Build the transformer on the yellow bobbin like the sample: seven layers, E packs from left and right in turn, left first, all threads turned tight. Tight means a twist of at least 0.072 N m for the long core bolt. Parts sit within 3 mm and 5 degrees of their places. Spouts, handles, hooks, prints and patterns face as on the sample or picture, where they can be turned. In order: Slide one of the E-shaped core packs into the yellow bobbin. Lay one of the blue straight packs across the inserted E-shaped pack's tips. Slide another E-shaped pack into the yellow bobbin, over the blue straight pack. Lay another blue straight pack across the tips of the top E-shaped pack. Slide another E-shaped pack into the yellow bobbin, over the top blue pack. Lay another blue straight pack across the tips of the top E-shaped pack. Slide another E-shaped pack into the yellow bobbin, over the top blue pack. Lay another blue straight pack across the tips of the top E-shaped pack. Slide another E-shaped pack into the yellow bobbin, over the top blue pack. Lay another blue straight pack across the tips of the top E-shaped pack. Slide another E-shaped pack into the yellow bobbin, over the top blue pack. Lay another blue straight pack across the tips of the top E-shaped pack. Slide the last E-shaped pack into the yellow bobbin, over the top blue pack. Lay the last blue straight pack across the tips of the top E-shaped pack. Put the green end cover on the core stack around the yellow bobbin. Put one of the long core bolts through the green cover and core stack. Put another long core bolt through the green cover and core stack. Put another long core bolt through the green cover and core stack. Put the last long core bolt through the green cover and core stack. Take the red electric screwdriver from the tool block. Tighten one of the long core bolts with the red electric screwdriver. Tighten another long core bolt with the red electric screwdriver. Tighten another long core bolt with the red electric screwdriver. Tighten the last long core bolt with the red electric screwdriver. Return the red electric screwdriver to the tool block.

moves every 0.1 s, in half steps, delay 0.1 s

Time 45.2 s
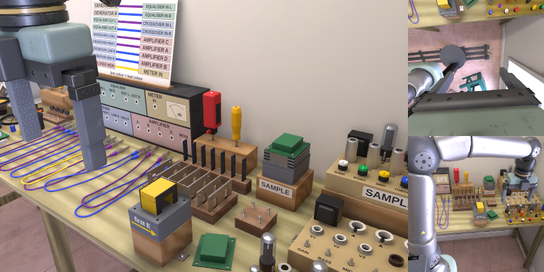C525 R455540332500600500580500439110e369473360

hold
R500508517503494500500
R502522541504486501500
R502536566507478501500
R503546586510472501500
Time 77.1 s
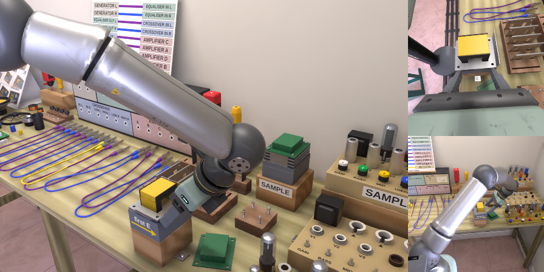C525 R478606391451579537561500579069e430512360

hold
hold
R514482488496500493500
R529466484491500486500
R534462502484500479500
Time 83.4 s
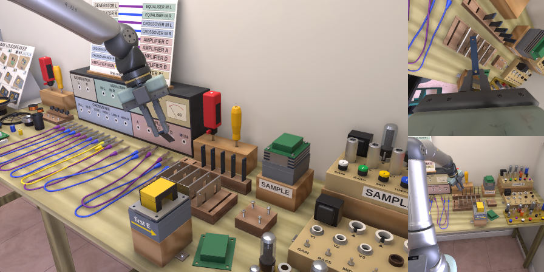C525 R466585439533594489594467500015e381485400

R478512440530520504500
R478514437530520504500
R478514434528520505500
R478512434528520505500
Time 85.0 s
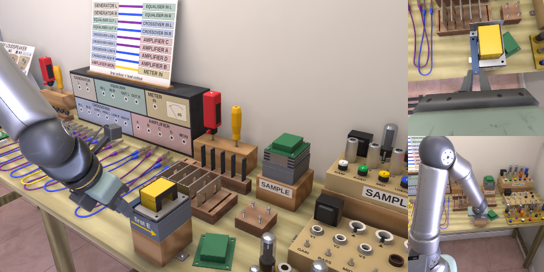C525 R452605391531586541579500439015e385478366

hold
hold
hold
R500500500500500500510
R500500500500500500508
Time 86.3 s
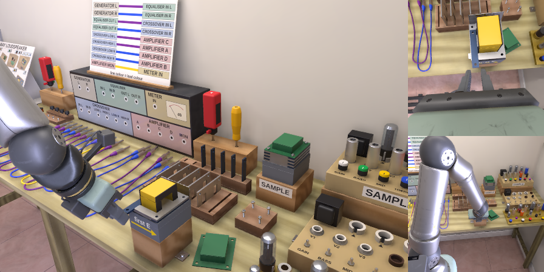C525 R450605388532586541580500439023e384477365

hold
R500502500500500500477
hold
R500500500
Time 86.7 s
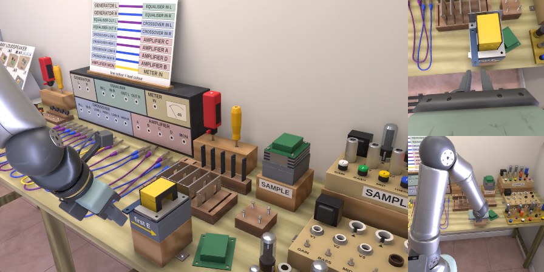C525 R449605387532586541580500439008e384477364

hold
R501500501
R507500510
R513500518
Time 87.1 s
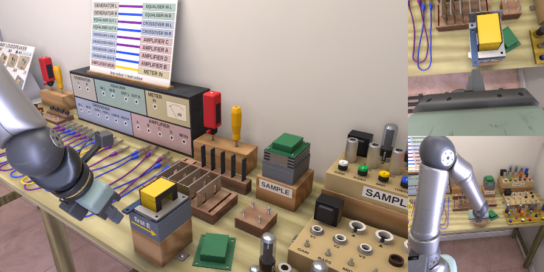C525 R450605388532586541580500439000e385478365

R516500521
R513500518
R510500513
R506500508
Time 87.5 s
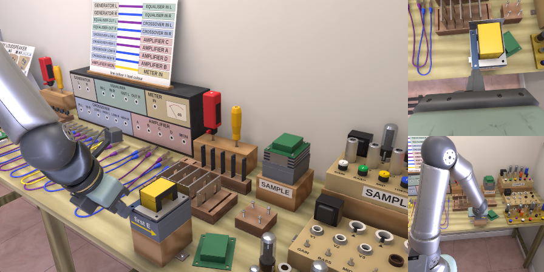C525 R453605392532586541579500439000e387478366

hold
hold
hold
R490478496500492500500
R480458495500480500500
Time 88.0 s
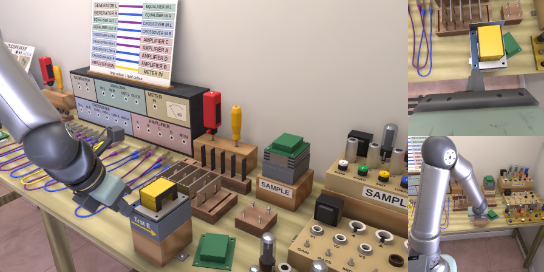C525 R453605392531586541580500440000e385478366

R479452507500472500500
R483458523499466501540
R484462531499464501540
R485464533500464500540
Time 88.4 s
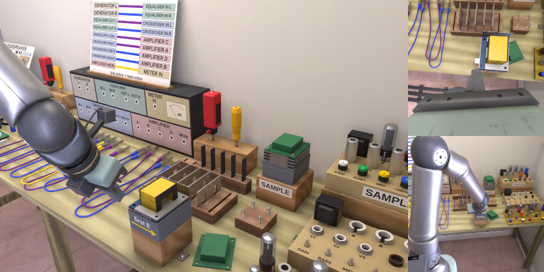C525 R449595395521586547592500460019e377475365

R491470538500462500540
R499478544500462500540
R512490556500464500537
R525498566500464500500
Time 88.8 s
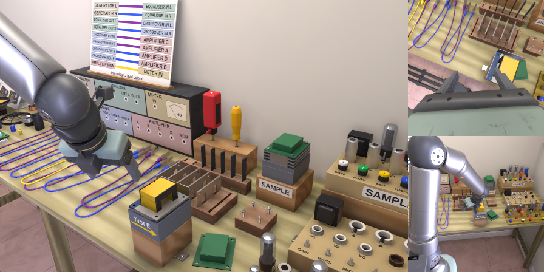C525 R448589404507586550599499488099e380476368

R529504570500464500500
R529506570500464500500
R531506569500464500500
R532506570500464500500
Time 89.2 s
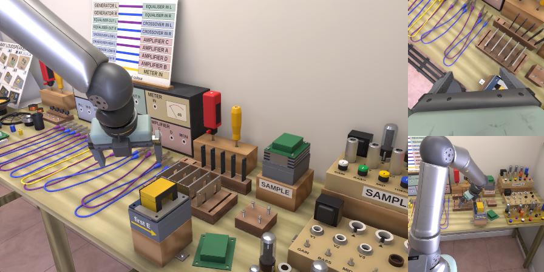C525 R453589418494586550599500512110e390480372

R531506569500464500500
R528508569500464500500
R526516565500464500500
R522526563501464499500
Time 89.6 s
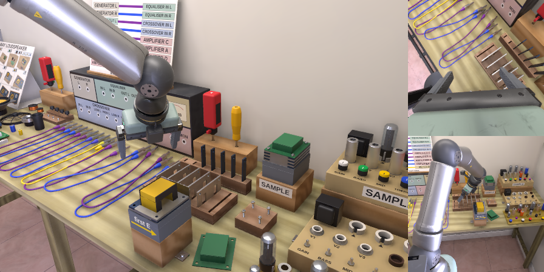C525 R460591433480587546592500540110e403488380

R516540561501464499500
R512552556500464500500
R511560555500464500500
R508564552500466500500
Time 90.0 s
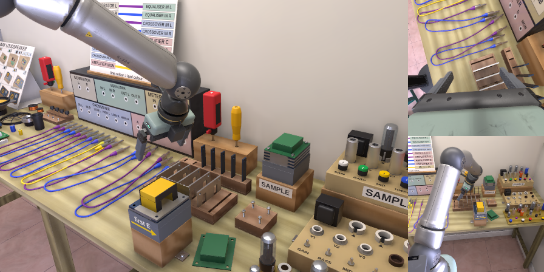C525 R464599447468587538576500565110e415500389

R503562540500474500500
R503558523501484499500
R502550510
R500540503500498500500
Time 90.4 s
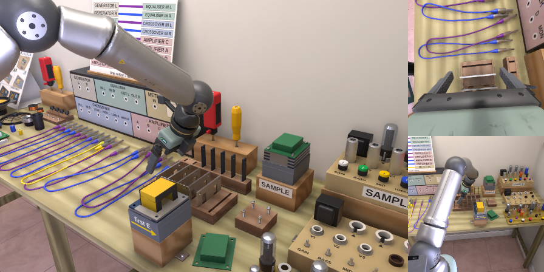C525 R465613455460587531561500579110e424514397

R500522500
R500506500
R500500500
hold
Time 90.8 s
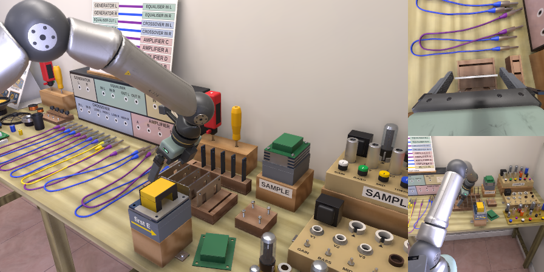C525 R466619456460587530561500580110e426517398

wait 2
R500500500500500500460
R500500500500500500460
R500500500500500500460
R500500500500500500490
R500486500500500500490
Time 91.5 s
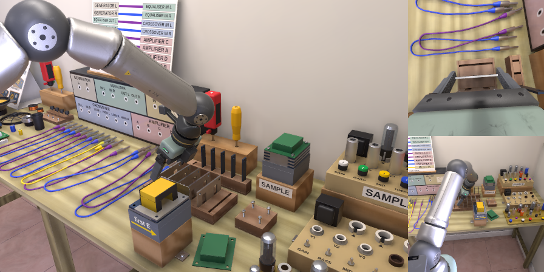C525 R466619456460587530561500580096e426517398

R499460499499500499490e482476502
R497446497494500492500
R493450496486500480500
R494458494481500473500
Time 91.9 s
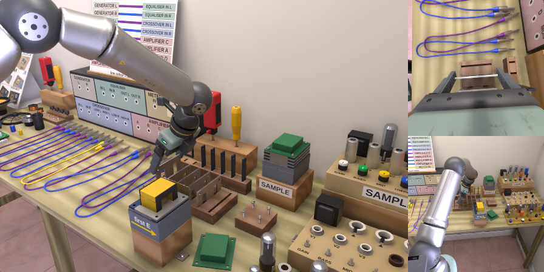C525 R465612456463588528561500580096e422512398

R494462492480500472500
R494468486477500472500
R493476482477500472500
R494484477478500471500
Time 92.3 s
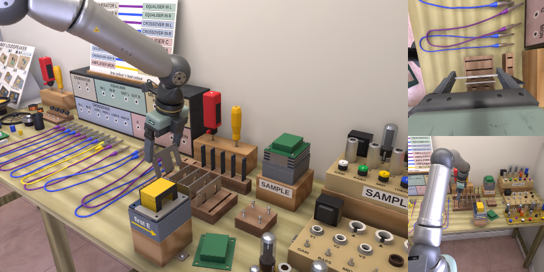C525 R464603454482597514561500579096e409501402

R495490473478500471500
R495492473477500472500
R494490472477500472500
R494490472478500471500
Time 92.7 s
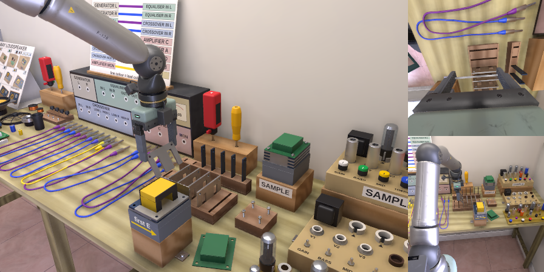C525 R463601448505600497561500579096e397495406

R494490472478500471500
R494490472477500472500
R492490470475500471500e442496531
R488496466477500469500e440500533
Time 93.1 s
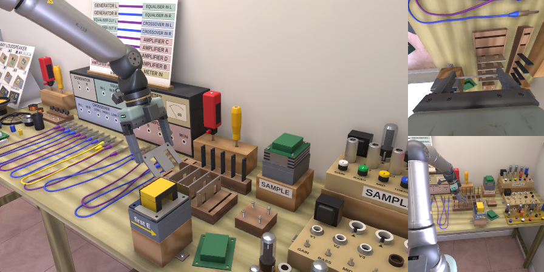C525 R461598441529593478561500579096e382491412

R482502461478500471500e441502532
R478508454477500472500
R472514451477500472500
R469518448478500471500
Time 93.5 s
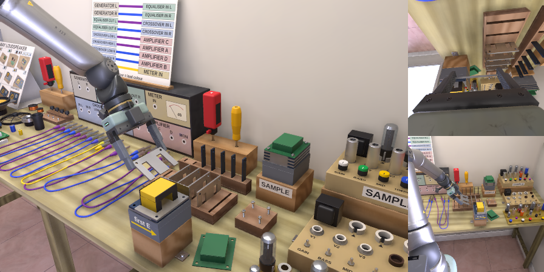C525 R457599431548580463560500580096e369493419

R468518447478500471500
R468516450477502472500
R468514452477502472500
R480512458483500478500
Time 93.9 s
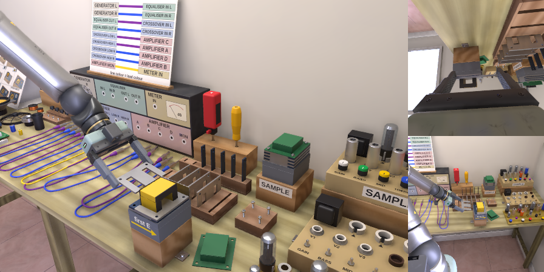C525 R450603420564560451561500580096e353502431

R498506465490500485500e464542535
R507504476e483526520
R504502490499500499500e497510509
hold
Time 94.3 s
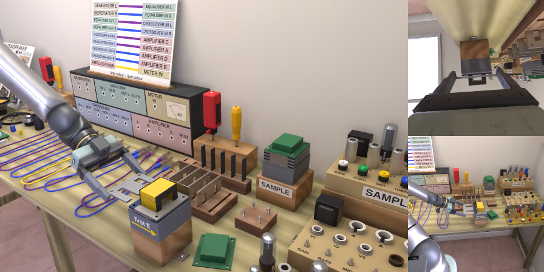C525 R449605413569550448561499580096e348508436

hold
hold
R510500493499500499500
R520500486
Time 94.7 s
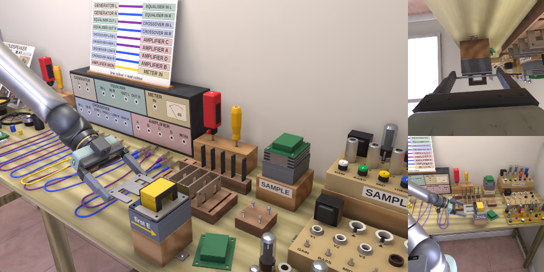C525 R449605413569550448560500580096e348508437

R522500483
R522500483
R522500483
R522502483
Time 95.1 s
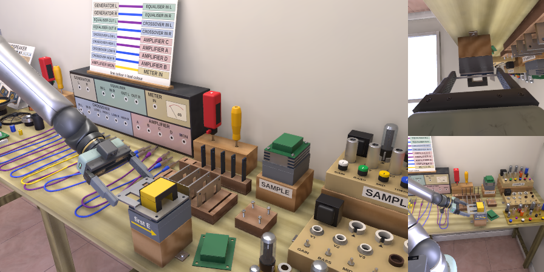C525 R454605409569550448560500580096e351510438

R520502483
R518500487
R510498493
hold
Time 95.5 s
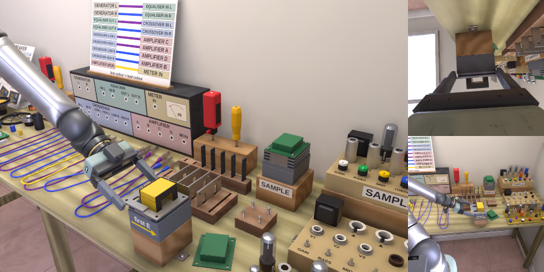C525 R459605406569549448560500580096e354512439

R500500500
hold
hold
hold
R500500500499500501510
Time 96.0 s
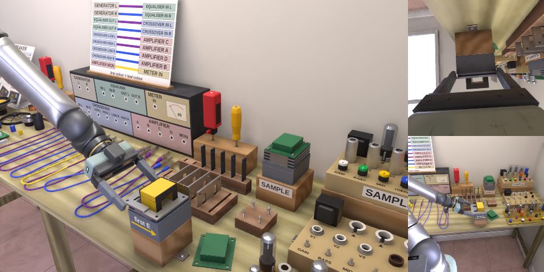C525 R459605406569549448560500580096e354512439

R500500500499500501509
hold
R500500500
R492500506
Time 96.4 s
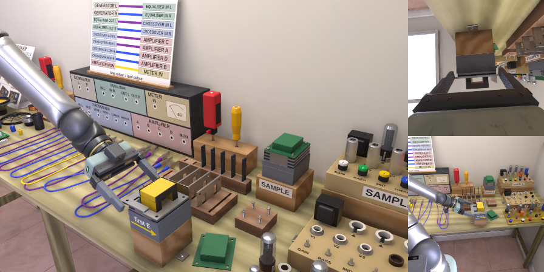C525 R459605406569550447560501580105e355511439

R479500516
R475500520
R482500513
R490500507
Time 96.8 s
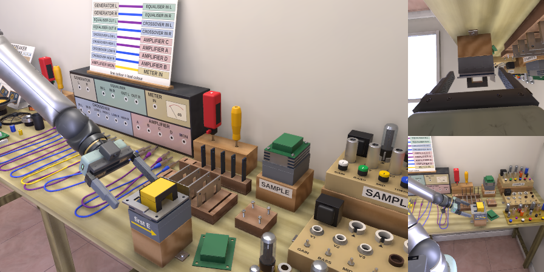C525 R454605409569550447560501580105e352510438

hold
hold
R500500500501500499464
hold
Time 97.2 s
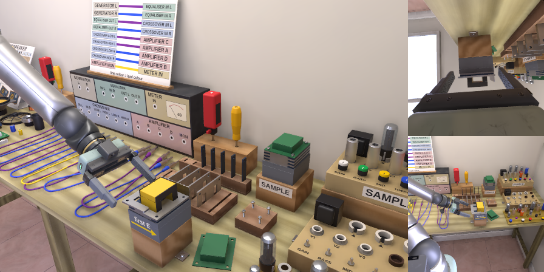C525 R454605410569550448560500580099e351510438

hold
hold
R503500497
R511500491
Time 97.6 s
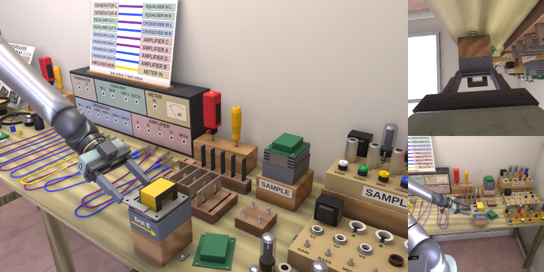C525 R454605410569549448560500580069e351510438

R520500486
R521500484
R518500487
R513500490
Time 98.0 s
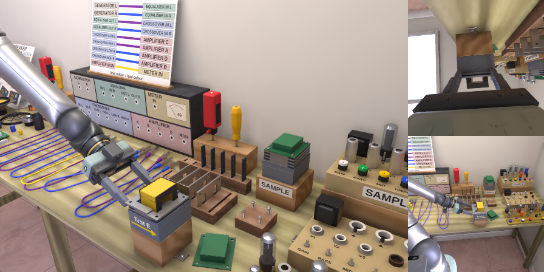C525 R458605406569549448560500580069e354511439

R508500494
R504500496
R501500499
hold
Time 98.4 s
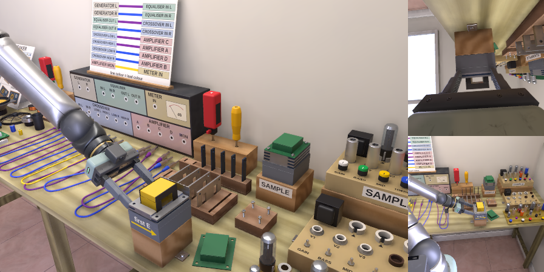C525 R459605405569549448560500580069e355512439

hold
R485490519
R471480539
R484480565
R504486588500500503500
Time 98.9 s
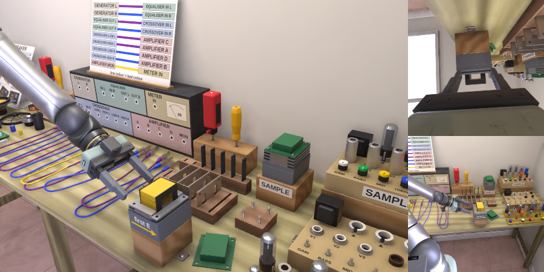C525 R456602411569549448560500580069e353509437

R517490597e523506502
R521490599500500500462
R526494600500500500500
R533498593501500501500
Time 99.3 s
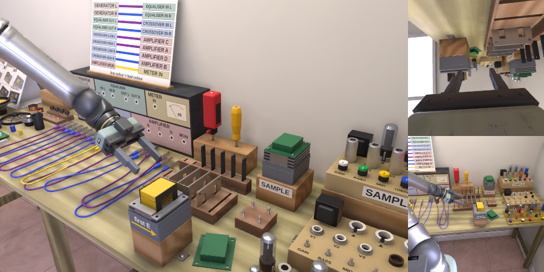C525 R460600433569550447560500580047e357509437

R544502590
R552506587
R561510581
R565512577
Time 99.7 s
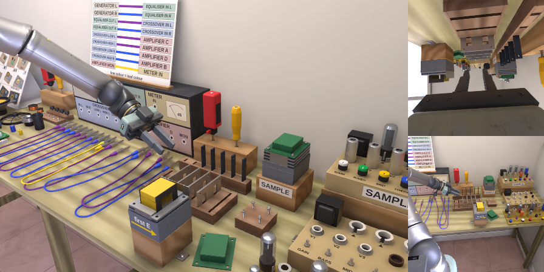C525 R470601453568551447561500579031e367517442

R566514575
R565516571
R557520553
R549522530
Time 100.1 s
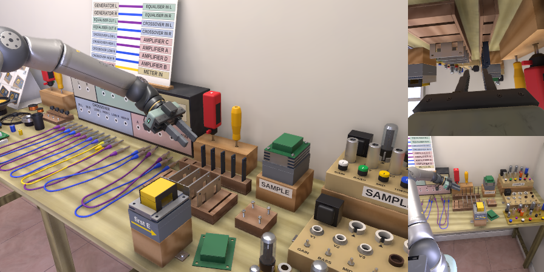C525 R484604469568551447561501579031e381533446

R536524509
R527524495
R515514496
R506504497
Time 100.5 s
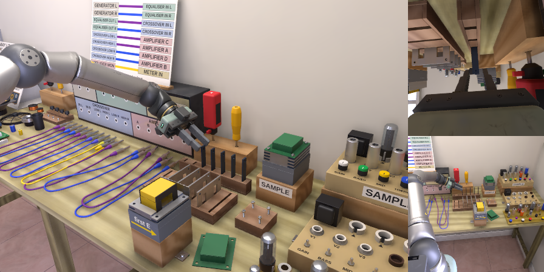C525 R492609471568551448561500580031e390543446

hold
hold
hold
R500500500501500501470
hold
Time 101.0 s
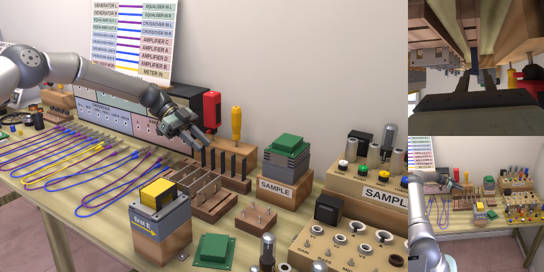C525 R492609471569551448560500580031e390542446

hold
hold
R500486500
R499460499
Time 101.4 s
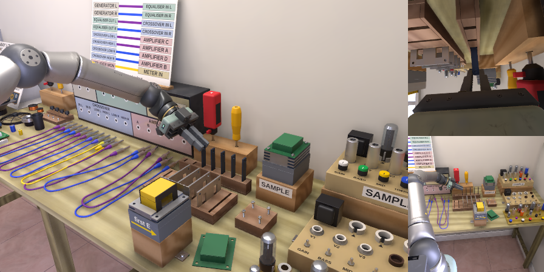C525 R492609471568552448560500580015e390542446

R496434496503502500500
R494416492506506500500
R488420483513510501500e486442483
R480440475523516502500
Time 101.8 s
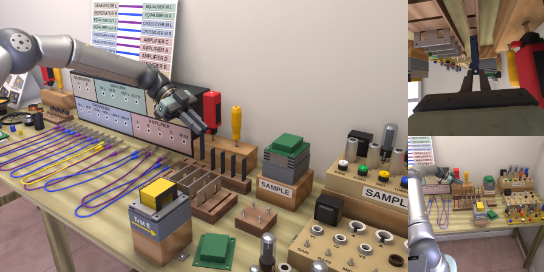C525 R490592468566555448564496577015e387530442

R477458466527520504500
R480472458528522505500
R484482451528522505500
R484488448530520504500
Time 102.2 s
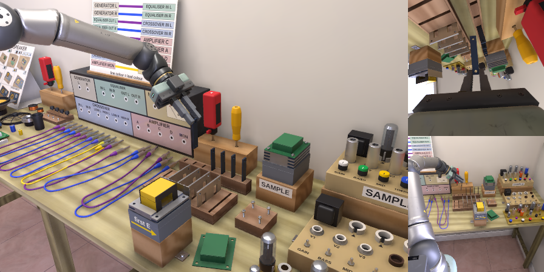C525 R486585459556568452575483563015e385516435

R484490445530520504500
R485490444528522505500
R486490445528522505500
R485488446528520505500
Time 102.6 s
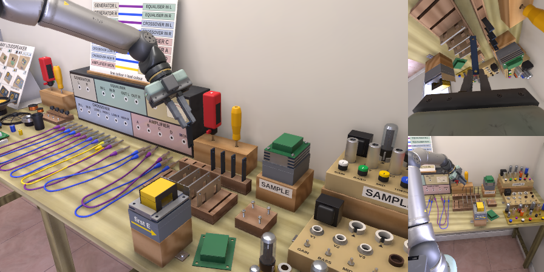C525 R483583448548578459584473547015e384506428

R484488448528520505500
R485488446530520504500
R485490446528520502500
R486490445528522505500
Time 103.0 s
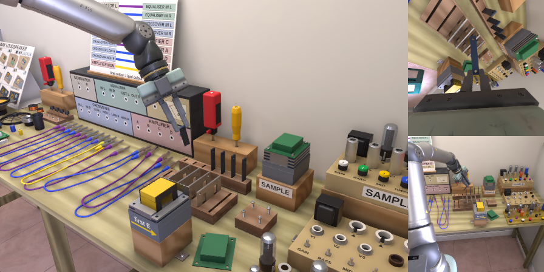C525 R479580435539588473591467524015e382492412

R486496445528520505500
R486500442528520505500
R488504441528520505500
R489512439530520504500
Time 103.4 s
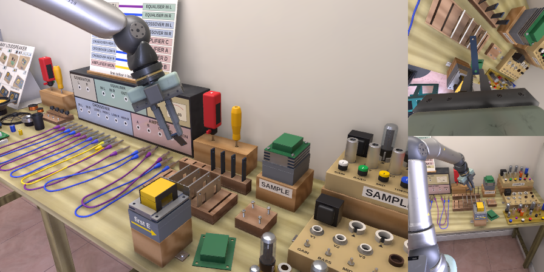C525 R476580424533593486594467505015e382486402

R489516437530520504500
R489516437528522505500
R489516437528520505500
R489516437528520502500
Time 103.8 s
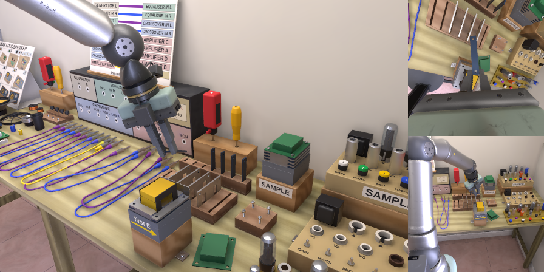C525 R473584408529596504594472480015e382480386

R491516435528520502500
R489518437528520505500
R491516435528520505500
R492516436530520504500
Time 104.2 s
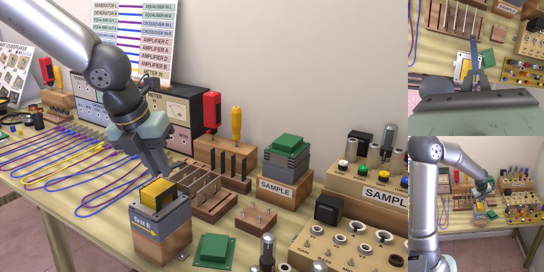C525 R471587393528594521590482460015e382478375

R491524441530520504500
R486536448528520505500
R482548463527520504500e532510481
R483556480523516502500
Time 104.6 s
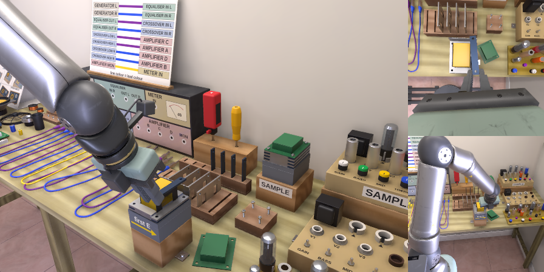C525 R468595382530588536582495443015e388479368

R487552493514510503500
R490538499507504501500
R493522502
R497508503
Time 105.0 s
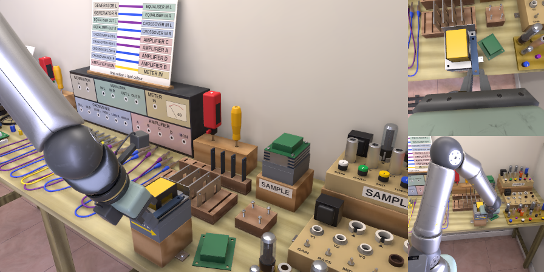C525 R466604381531586541580500439015e394481367

hold
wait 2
R500500500500500500510
R500500500500500500508
hold
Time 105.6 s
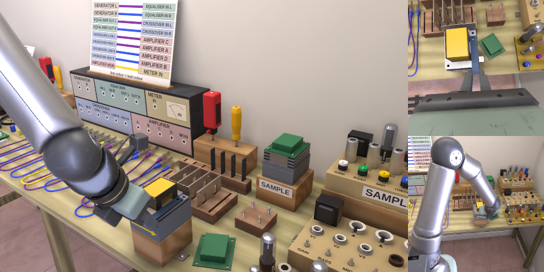C525 R466604381531586541580500439025e394481367

hold
R494500494
R487500485
R484500479
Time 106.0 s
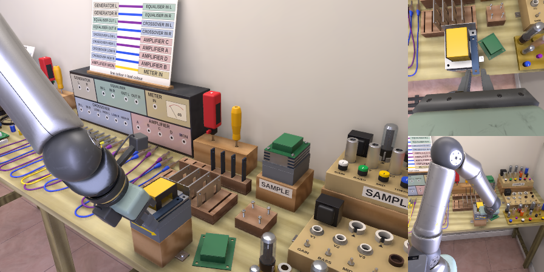C525 R465604380531586541580500439023e393481366

R488500483
R493500490
hold
hold
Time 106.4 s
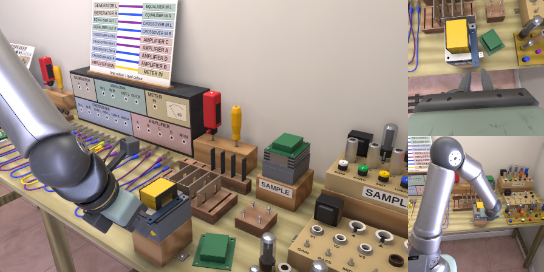C525 R462604377531586541580500439023e392480365

R500500500500500500477
hold
hold
hold
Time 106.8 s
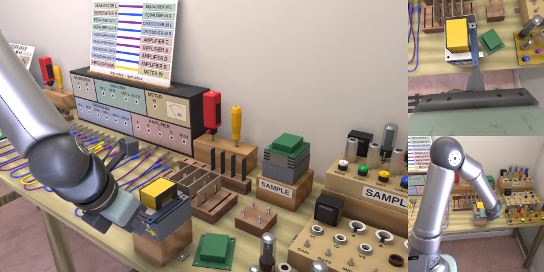C525 R462604377531586541580500439000e392480365

R501500501
R507502510
R514502520
R516500521
R513500518
